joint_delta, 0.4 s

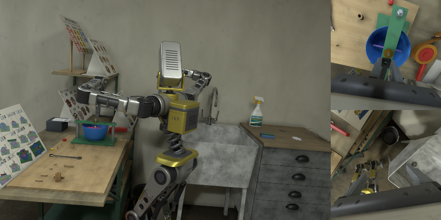R joints 3 115 22 116 -57 99 -147, 308 -349 298, 0 0 -100, 0 -100 0, 110. L joints 99 39 -87 97 -82 98 96, 454 160 192, 0 0 -100, 60 -80 0, 23. Torso joints 414. Base. Camera -757 1244 580, 54 -82 -20, -82 -56 9

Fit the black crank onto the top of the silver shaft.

R499500500500500500500500 L498497499487497499490477 B500500500
